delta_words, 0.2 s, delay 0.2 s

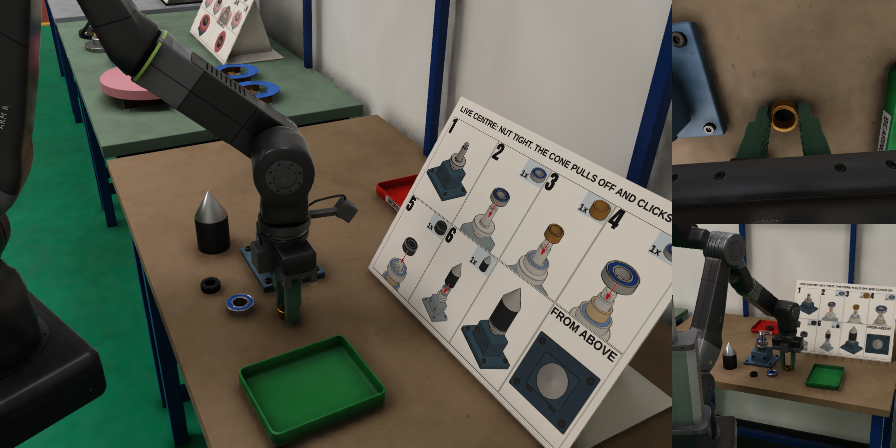R -66 580 740, 0 100 0, 42 0 -91, 26. Base. Camera 595, 0 51 86, 100 0 0

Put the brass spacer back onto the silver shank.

R up 7 close 26 B500500500
